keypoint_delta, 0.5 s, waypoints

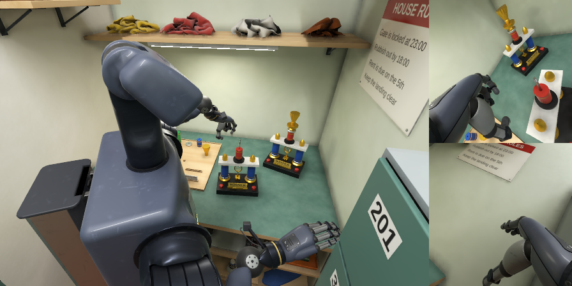R 294 589 379, 81 54 22, 52 -84 14, 96, tips 15 -12 123, 21 106 124, 4 106 125, -13 107 122, -28 104 102. L 52 557 898, 7 100 -1, -76 5 -65, 33, tips 16 -14 112, 16 -80 114, 6 -44 74, -10 -40 66, -21 -39 59. Base. Camera 1602, -1 55 83, 100 1 0

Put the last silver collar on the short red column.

R500500500t500500500i500500500m500500500r500500500l500500500 L411568592547498501493495525t500499496i500500495m500500501r499500500l500500500 B500500500
